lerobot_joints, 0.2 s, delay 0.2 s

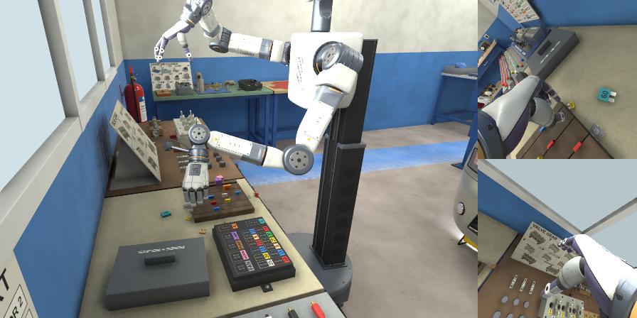R joints 99 24 -69 93 -115 99 -118, 596 -63 1261, 0 0 -100, 100 0 0, 96, tips 15 -12 123, 21 106 124, 4 106 125, -13 107 122, -28 104 102. L joints 26 15 -18 85 -17 -104 82, 573 317 849, -1 0 -100, -25 -97 0, 12, tips 15 -28 124, 15 -65 126, 6 -44 74, -10 -40 66, -21 -39 59. Torso joints 764. Base. Camera 579 1133 1352, -17 -90 -39, -98 19 0
{"right_j1.pos": 99.5, "right_j2.pos": 24.4, "right_j3.pos": -69.4, "right_j4.pos": 92.5, "right_j5.pos": -114.8, "right_j6.pos": 98.7, "right_j7.pos": -118.4, "right_grip.pos": 100, "right_thumb_x.pos": 15.0, "right_thumb_y.pos": -12.0, "right_thumb_z.pos": 123.1, "right_index_x.pos": 21.1, "right_index_y.pos": 105.6, "right_index_z.pos": 124.2, "right_middle_x.pos": 4.0, "right_middle_y.pos": 106.3, "right_middle_z.pos": 125.3, "right_ring_x.pos": -12.5, "right_ring_y.pos": 106.7, "right_ring_z.pos": 121.6, "right_little_x.pos": -28.1, "right_little_y.pos": 104.4, "right_little_z.pos": 102.2, "left_j1.pos": 26.1, "left_j2.pos": 14.6, "left_j3.pos": -18.4, "left_j4.pos": 85.1, "left_j5.pos": -16.6, "left_j6.pos": -104.5, "left_j7.pos": 82.4, "left_grip.pos": 12, "left_thumb_x.pos": 15.0, "left_thumb_y.pos": -27.6, "left_thumb_z.pos": 124.1, "left_index_x.pos": 15.3, "left_index_y.pos": -65.4, "left_index_z.pos": 125.6, "left_middle_x.pos": 6.4, "left_middle_y.pos": -43.7, "left_middle_z.pos": 74.2, "left_ring_x.pos": -9.8, "left_ring_y.pos": -40.3, "left_ring_z.pos": 65.7, "left_little_x.pos": -20.9, "left_little_y.pos": -38.9, "left_little_z.pos": 59.4, "t1.pos": 763.8, "forward.pos": 0.0, "left.pos": 0.0, "turn_left.pos": 0.0}

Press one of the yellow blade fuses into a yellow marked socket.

{"right_j1.pos": 99.5, "right_j2.pos": 24.5, "right_j3.pos": -69.4, "right_j4.pos": 92.5, "right_j5.pos": -114.8, "right_j6.pos": 98.7, "right_j7.pos": -118.4, "right_grip.pos": 100, "right_thumb_x.pos": 14.9, "right_thumb_y.pos": -12.0, "right_thumb_z.pos": 123.1, "right_index_x.pos": 21.1, "right_index_y.pos": 105.6, "right_index_z.pos": 124.3, "right_middle_x.pos": 3.9, "right_middle_y.pos": 106.3, "right_middle_z.pos": 125.3, "right_ring_x.pos": -12.6, "right_ring_y.pos": 106.7, "right_ring_z.pos": 121.6, "right_little_x.pos": -28.1, "right_little_y.pos": 104.3, "right_little_z.pos": 102.2, "left_j1.pos": 27.4, "left_j2.pos": 13.4, "left_j3.pos": -18.2, "left_j4.pos": 82.3, "left_j5.pos": -17.6, "left_j6.pos": -104.7, "left_j7.pos": 84.3, "left_grip.pos": 12, "left_thumb_x.pos": 15.0, "left_thumb_y.pos": -27.7, "left_thumb_z.pos": 124.2, "left_index_x.pos": 15.0, "left_index_y.pos": -66.2, "left_index_z.pos": 125.7, "left_middle_x.pos": 6.3, "left_middle_y.pos": -43.7, "left_middle_z.pos": 74.2, "left_ring_x.pos": -9.8, "left_ring_y.pos": -40.3, "left_ring_z.pos": 65.8, "left_little_x.pos": -20.6, "left_little_y.pos": -38.9, "left_little_z.pos": 59.5, "t1.pos": 763.8, "forward.pos": 0.0, "left.pos": 0.2, "turn_left.pos": 0.0}
